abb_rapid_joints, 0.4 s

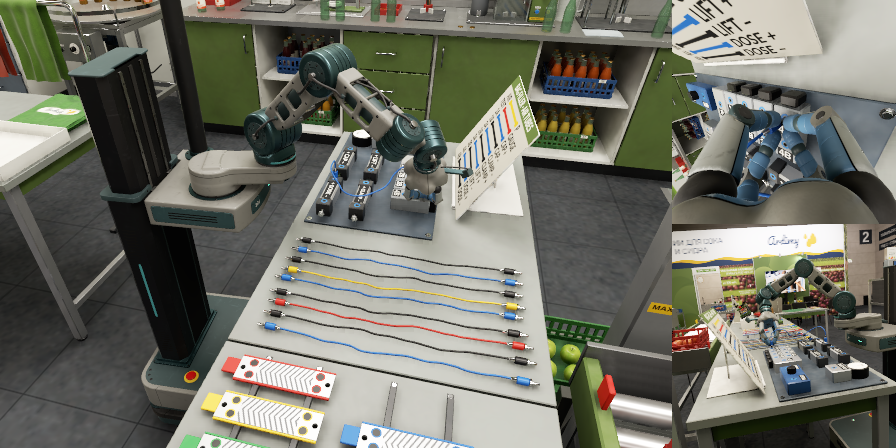R joints -12 41 38 90 -59 53 159, 622 37 926, 5 57 -82, -75 -52 -41, 10, tips 0 -19 157, 12 0 154, 0 11 154, -19 0 157. Torso joints 567. Base. Camera 572 -1043 1584, -14 80 -59, 99 17 -1
MoveAbsJ [-11.9,41.5,37.6,90.0,-59.2,52.7,158.7], vmax, fine, tool0;
g_MoveTo 10.1;
Set_thumb [0.0,-18.5,157.1];
Set_index [12.0,0.0,154.0];
Set_middle [0.0,10.6,154.0];
Set_ring [-18.8,0.0,156.6];
Set_torso [566.7];
Set_base [0.0,0.0,0.0];

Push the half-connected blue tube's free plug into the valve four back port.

MoveAbsJ [-12.0,41.6,37.9,90.1,-58.8,52.5,158.2], vmax, fine, tool0;
g_MoveTo 0.0;
Set_thumb [0.0,-9.5,153.6];
Set_index [7.0,0.0,151.5];
Set_middle [0.0,6.1,151.5];
Set_ring [-6.8,0.0,151.1];
Set_base [0.1,0.0,0.0];
